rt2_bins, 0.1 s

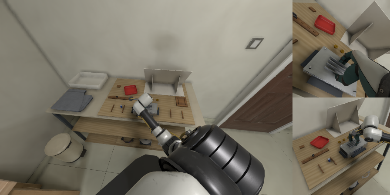R 466 -379 78, 0 0 -100, 70 -71 0, 39, tips 15 22 124, 24 76 125, 6 76 125, -10 40 58, -21 40 53. Base. Head -39 45. Camera 58 -55 719, 54 -44 -72, -63 -78 0

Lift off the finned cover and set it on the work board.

0 128 127 131 128 128 128 191 127 126 129 128 129 128 128 128 128 128 128 128 128 128 128 128 128 128 128 128
